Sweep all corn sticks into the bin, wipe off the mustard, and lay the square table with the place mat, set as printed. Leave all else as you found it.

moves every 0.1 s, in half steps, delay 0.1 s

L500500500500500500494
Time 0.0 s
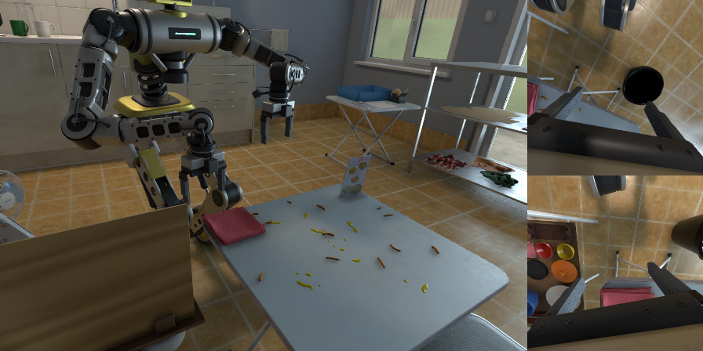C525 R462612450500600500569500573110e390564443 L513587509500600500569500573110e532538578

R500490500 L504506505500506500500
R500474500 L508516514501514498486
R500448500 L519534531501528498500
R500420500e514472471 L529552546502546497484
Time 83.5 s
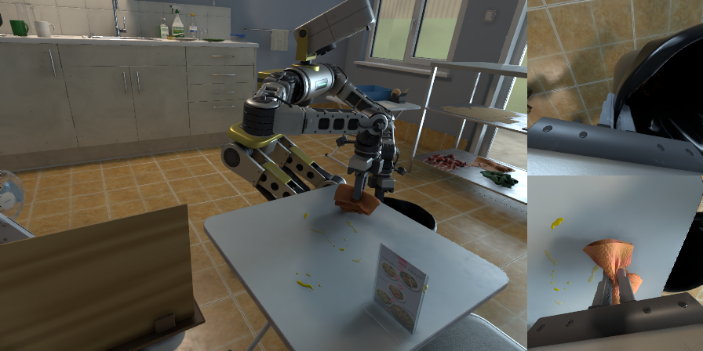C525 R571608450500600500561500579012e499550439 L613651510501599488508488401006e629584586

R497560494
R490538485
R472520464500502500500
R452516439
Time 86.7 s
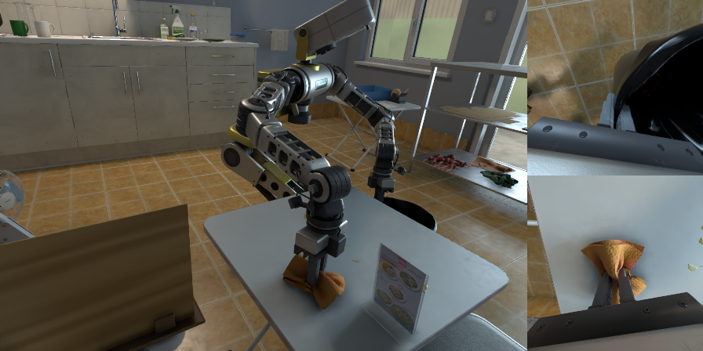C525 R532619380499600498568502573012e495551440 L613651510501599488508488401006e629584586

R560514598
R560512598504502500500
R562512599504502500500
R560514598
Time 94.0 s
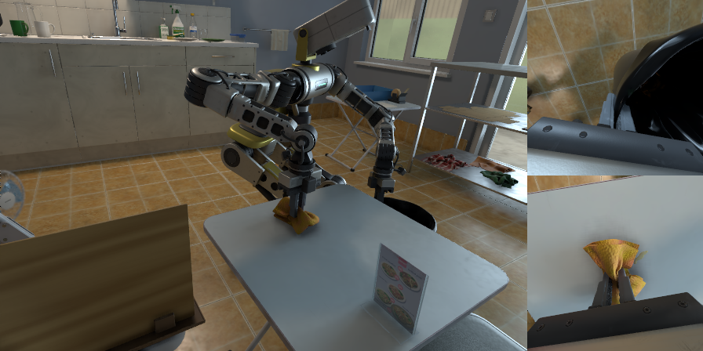C525 R527615437500600500580500560012e462537459 L613651510501599488508488401006e629584586

R455456491e467492539
R426478484
R406494480500502500500
R396500477500504500500
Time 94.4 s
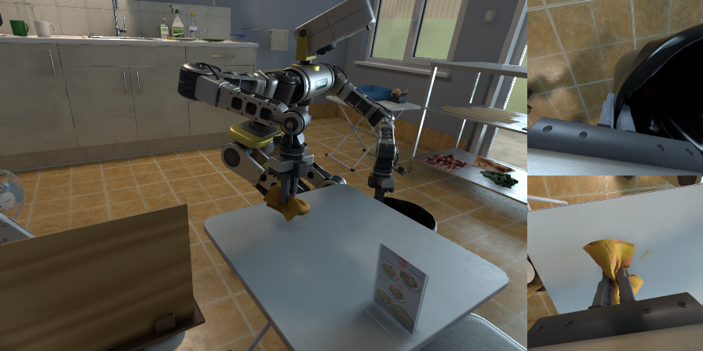C525 R517606436500600500580500559012e454535468 L613651510501599488508488401006e629584586

R392502476
R394502477e470496559
R410510480500502500500
R433522485
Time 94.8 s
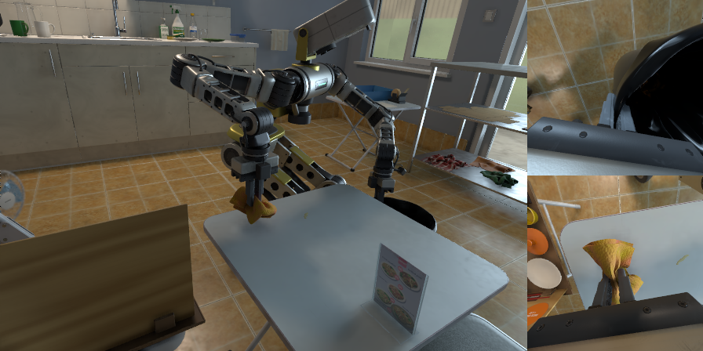C525 R497606431500600500581500558012e447532481 L613651510501599488508488401006e629584586

R461546492499502502500
R482564495
R495562497
R500544500
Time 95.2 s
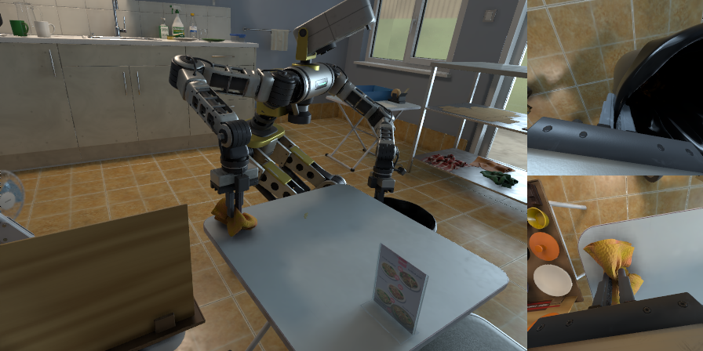C525 R485615428500600500582500558012e446533483 L613651510501599488508488401006e629584586

R502524501
R499512502
hold
hold
hold
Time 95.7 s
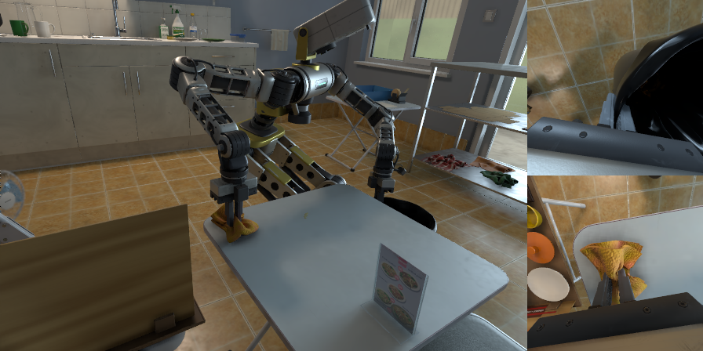C525 R484620428500600499582500558012e446534481 L613651510501599488508488401006e629584586

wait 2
R501496503
R501476503
R502452501e493496517
R503438502
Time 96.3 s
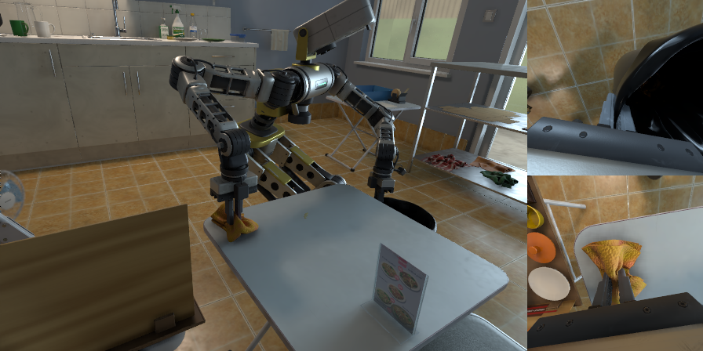C525 R484617428500600499582500558012e446533482 L612651510501599488508488401006e629584586

R520450509
R540472518
R557490525
R562502525
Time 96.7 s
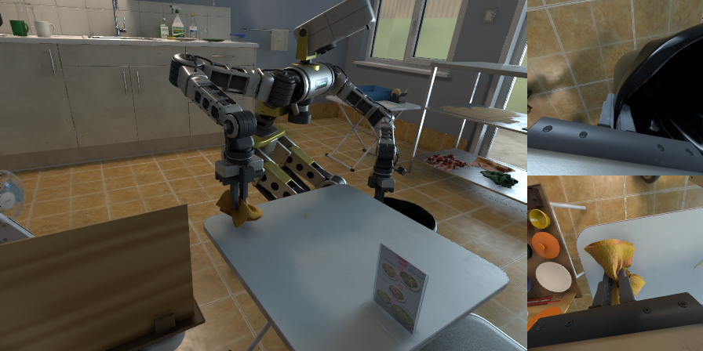C525 R489607430500600500582500557012e446531484 L613651510501599488508488401006e629584586

R543522517
R518542508
R505560503
R503562502e510516478
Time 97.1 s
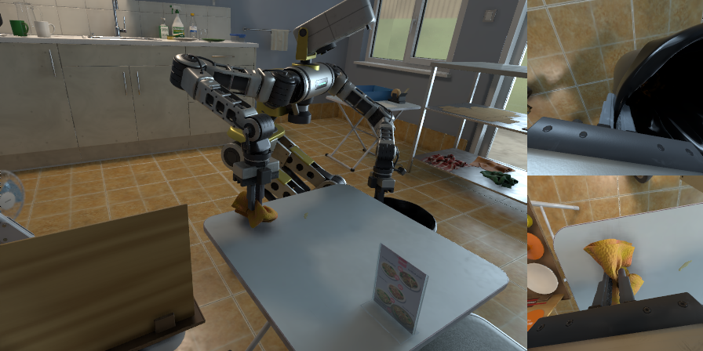C525 R498612434500600500582500558012e448531479 L613651510501599488508488401006e629584586

R518542508
R541518516
R568514531
R588512540
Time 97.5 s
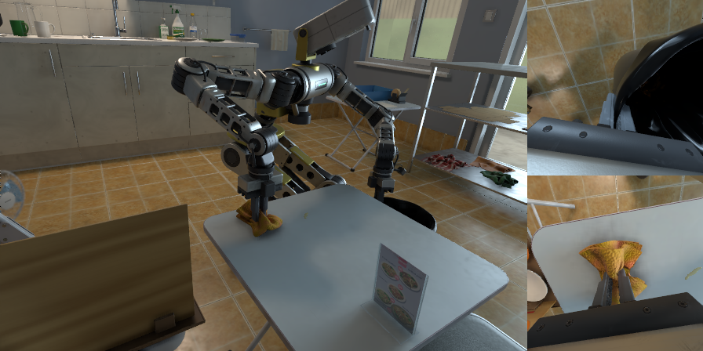C525 R502620435500600499582501557012e450534474 L612651511501599488508488401006e629584586

R599512544
R601512545
R598512546
R595510544
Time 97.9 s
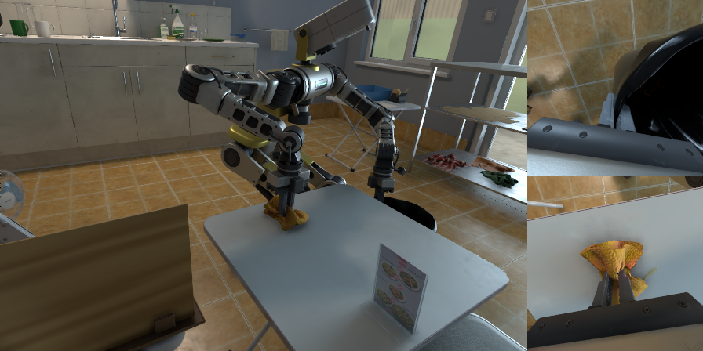C525 R522620444500600499582501557012e458537463 L613651510501599488508488401006e629584586

R576504536
R553492525
R527464513
R507436504
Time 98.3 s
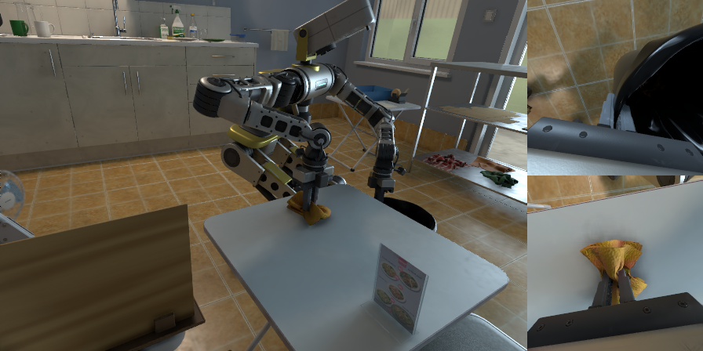C525 R537619450500600499582501558012e469543452 L613651510501599488508488401006e629584586

R483436493e472498521
R464454487
R437474474
R415490464
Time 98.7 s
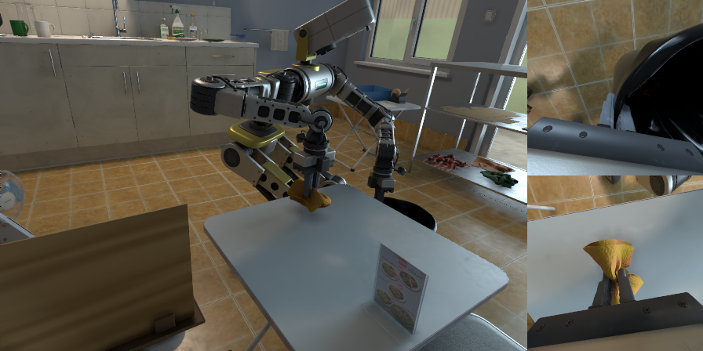C525 R536607450500600500582500557012e464542456 L613651510501599488508488401006e629584586

R403498457
R398500457e447488574
R397502459e457492570
R398502457e466492561
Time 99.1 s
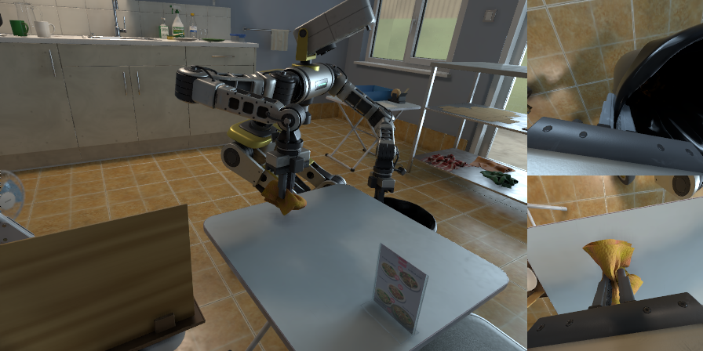C525 R518605442500600500582500557012e451538472 L613651510501599488508488401006e629584586

R398500457e476492551
R402500459e480498544
R417510468
R438524475
